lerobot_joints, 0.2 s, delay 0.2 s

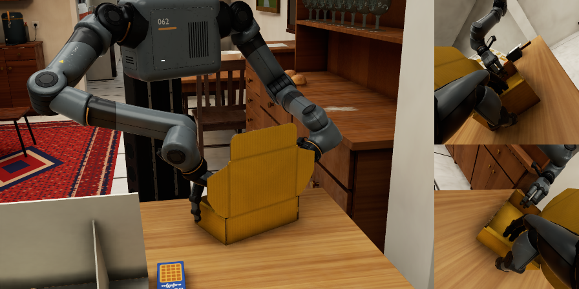R joints 31 56 -58 106 81 -54 -48, 463 -138 51, 0 -9 -100, -1 100 -9, 50, tips 17 13 123, 27 79 124, 6 80 124, -13 40 66. L joints 10 32 -25 96 89 -68 -74, 461 85 50, 0 -37 -93, 0 93 -37, 50, tips 17 -13 123, 27 -80 125, 6 -80 125, -13 -40 66. Torso joints 763. Base. Camera 1413 -721 589, -80 52 -30, 55 84 -3
{"right_j1.pos": 31.5, "right_j2.pos": 55.7, "right_j3.pos": -57.7, "right_j4.pos": 106.2, "right_j5.pos": 80.5, "right_j6.pos": -53.7, "right_j7.pos": -48.0, "right_grip.pos": 52, "right_thumb_x.pos": 17.2, "right_thumb_y.pos": 13.4, "right_thumb_z.pos": 123.1, "right_index_x.pos": 26.5, "right_index_y.pos": 79.4, "right_index_z.pos": 124.4, "right_middle_x.pos": 5.6, "right_middle_y.pos": 79.6, "right_middle_z.pos": 124.0, "right_ring_x.pos": -13.1, "right_ring_y.pos": 40.2, "right_ring_z.pos": 66.4, "left_j1.pos": 10.2, "left_j2.pos": 32.0, "left_j3.pos": -24.8, "left_j4.pos": 95.5, "left_j5.pos": 88.6, "left_j6.pos": -67.6, "left_j7.pos": -74.5, "left_grip.pos": 52, "left_thumb_x.pos": 16.7, "left_thumb_y.pos": -13.3, "left_thumb_z.pos": 123.4, "left_index_x.pos": 26.5, "left_index_y.pos": -79.8, "left_index_z.pos": 124.6, "left_middle_x.pos": 5.6, "left_middle_y.pos": -79.7, "left_middle_z.pos": 124.8, "left_ring_x.pos": -13.1, "left_ring_y.pos": -39.9, "left_ring_z.pos": 66.4, "t1.pos": 763.2, "forward.pos": 0.0, "left.pos": 0.0, "turn_left.pos": 0.0}

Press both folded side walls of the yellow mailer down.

{"right_j1.pos": 28.5, "right_j2.pos": 59.4, "right_j3.pos": -52.1, "right_j4.pos": 108.4, "right_j5.pos": 90.2, "right_j6.pos": -51.9, "right_j7.pos": -54.8, "right_grip.pos": 52, "right_thumb_x.pos": 17.0, "right_thumb_y.pos": 13.5, "right_thumb_z.pos": 122.9, "right_index_x.pos": 26.6, "right_index_y.pos": 79.2, "right_index_z.pos": 124.4, "right_middle_x.pos": 5.6, "right_middle_y.pos": 79.4, "right_middle_z.pos": 124.0, "right_ring_x.pos": -13.2, "right_ring_y.pos": 40.2, "right_ring_z.pos": 66.5, "left_j1.pos": 10.3, "left_j2.pos": 34.3, "left_j3.pos": -25.5, "left_j4.pos": 101.9, "left_j5.pos": 85.3, "left_j6.pos": -68.0, "left_j7.pos": -67.3, "left_grip.pos": 52, "left_thumb_x.pos": 16.7, "left_thumb_y.pos": -13.3, "left_thumb_z.pos": 123.0, "left_index_x.pos": 26.8, "left_index_y.pos": -79.7, "left_index_z.pos": 124.6, "left_middle_x.pos": 5.6, "left_middle_y.pos": -79.9, "left_middle_z.pos": 124.9, "left_ring_x.pos": -13.3, "left_ring_y.pos": -40.3, "left_ring_z.pos": 65.8, "t1.pos": 763.3, "forward.pos": 0.0, "left.pos": 0.0, "turn_left.pos": 0.0}
